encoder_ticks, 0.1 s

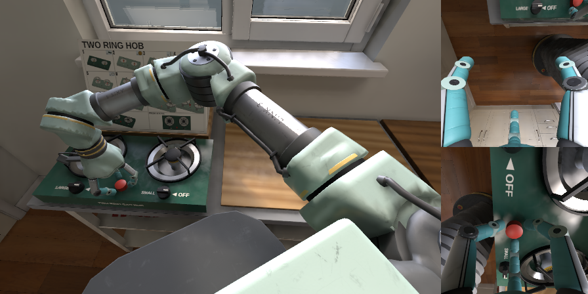R joints 96 -5 -105 79 -108 90 -71, 473 107 81, 0 0 -100, 58 -81 0, 38, tips 0 -27 146, 24 13 146, -23 13 147. L joints 125 64 -103 107 -117 129 -93, 419 370 287, 0 0 -100, 0 -100 0, 142, tips 0 82 147, 71 -41 147, -71 -41 147. Torso joints 309. Base. Head -25 49. Camera 97 -31 561, 59 -29 -75, -43 -90 0
3142,1996,849,2950,823,3076,1245,38,0,-27,146,24,13,146,-23,13,147,3466,2773,873,3261,719,3515,990,142,0,82,147,71,-41,147,-71,-41,147,309,0,0,2048,1759,2601

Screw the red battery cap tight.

3148,1997,840,2954,836,3058,883,39,0,-27,146,23,14,146,-23,14,147,3465,2773,873,3261,719,3515,990,142,0,82,147,71,-41,147,-71,-41,147,309,0,0,2048,1759,2601
